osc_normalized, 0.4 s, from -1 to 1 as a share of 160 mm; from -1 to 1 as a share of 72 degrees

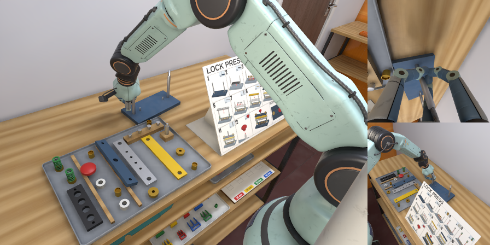R 657 98 68, 40 -16 -91, 84 -35 42, 0, tips 0 -7 143, 2 4 143, -10 5 146. Base. Camera -29 428 612, 57 -52 -64, -61 -79 9

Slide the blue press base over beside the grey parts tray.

[0.000, 0.000, 0.000, 0.000, 0.000, 0.000, 1.00, 0.000, -0.018, 0.015, 0.021, 0.010, 0.020, -0.022, 0.010, 0.020, 0.000, 0.000, 0.000]
